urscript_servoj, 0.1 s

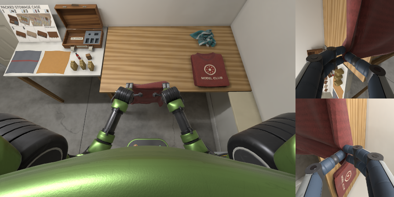R joints -21 -14 110 -6 -82 22, 497 -115 224, 82 0 -57, 57 0 82, 0, tips 0 -7 145, 12 5 146, -12 7 147. L joints -21 -14 110 -5 -82 21, 497 113 225, 82 -1 -57, -57 0 -82, 0, tips 0 7 144, 12 -7 147, -12 -6 147. Torso joints 841. Base. Head 0 68. Camera 89 0 1021, 38 0 -93, 0 -100 0
servoj([-0.3708, -0.2391, 1.9186, -0.0967, -1.4302, 0.3757]) # right
rq_move(255) # right
set_thumb([0.000, -0.007, 0.145]) # right
set_index([0.012, 0.005, 0.146]) # right
set_middle([-0.012, 0.007, 0.147]) # right
servoj([-0.3735, -0.2393, 1.9213, -0.0942, -1.4309, 0.3705]) # left
rq_move(255) # left
set_thumb([0.000, 0.007, 0.144]) # left
set_index([0.012, -0.007, 0.147]) # left
set_middle([-0.012, -0.006, 0.147]) # left
set_torso([0.841])
set_base([0.000, 0.000, 0.0000])
set_head([-0.0017, 1.1850])

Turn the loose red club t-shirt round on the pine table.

servoj([-0.3410, -0.1730, 1.7931, -0.0743, -1.4109, 0.3483]) # right
set_thumb([0.000, 0.022, 0.127]) # right
set_index([0.012, -0.015, 0.134]) # right
set_middle([-0.012, -0.017, 0.134]) # right
servoj([-0.3413, -0.1721, 1.7935, -0.0712, -1.4111, 0.3412]) # left
rq_move(254) # left
set_thumb([0.000, -0.020, 0.127]) # left
set_index([0.012, 0.016, 0.134]) # left
set_middle([-0.012, 0.018, 0.134]) # left
